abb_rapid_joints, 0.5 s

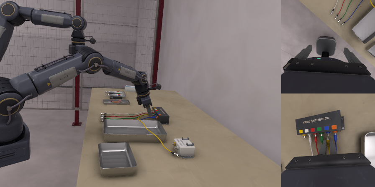R joints -1 66 -8 41 -19 48 41, 765 -241 45, 43 -5 -90, -54 -81 -21, 10. L joints -37 34 3 73 -17 87 42, 445 -16 269, 0 0 -100, 0 -100 0, 110. Torso joints 509. Camera -131 -1063 434, 68 69 -23, 72 -69 8
T_ROB_R: MoveAbsJ [-1.4,66.1,-7.8,41.1,-18.6,47.5,41.0], vmax, fine, tool0;
T_ROB_R: g_MoveTo 9.5;
T_ROB_L: MoveAbsJ [-36.5,33.7,2.9,72.9,-17.1,86.6,42.1], vmax, fine, tool0;
T_ROB_L: g_MoveTo 110.0;
Set_torso [508.6];

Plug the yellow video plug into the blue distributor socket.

T_ROB_R: MoveAbsJ [-1.2,66.8,-7.8,40.5,-18.6,47.3,40.8], vmax, fine, tool0;
T_ROB_R: g_MoveTo 0.3;
